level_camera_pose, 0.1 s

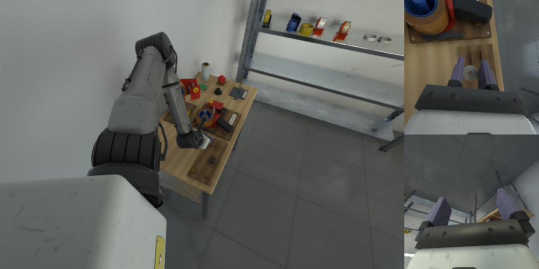R 447 365 -206, 6 99 10, -97 8 -23, 94. L 25 683 468, 47 71 53, 75 -1 -66, 30. Base. Head 86 54. Camera 788, 0 81 58, 100 0 0
R612591198506599510403508477094 L506671367547571553575499434030 B500500500 E500500

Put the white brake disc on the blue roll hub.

L506668380538570560585500447000
